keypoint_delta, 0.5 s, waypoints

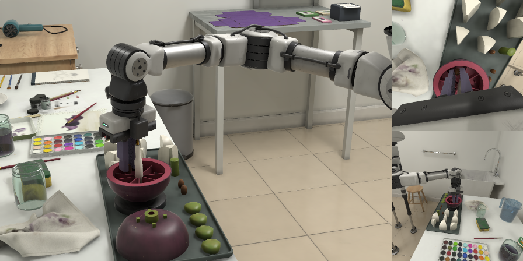R -147 484 1035, -6 100 7, 71 -1 70, 13. Camera 568, 0 37 93, 100 1 0

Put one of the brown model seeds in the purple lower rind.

R500503500489500490511500511
